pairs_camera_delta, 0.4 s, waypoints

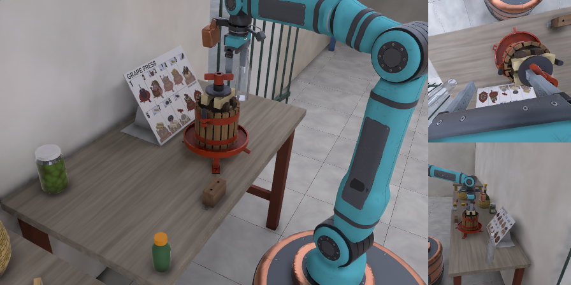R 74 -252 1375, -4 83 55, -44 48 -76, 110. Camera 837, 4 -84 -55

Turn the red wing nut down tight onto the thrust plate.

position x=-34 y=+27 z=-43 rotation rx=+0.3 ry=-6.0 rz=-4.1
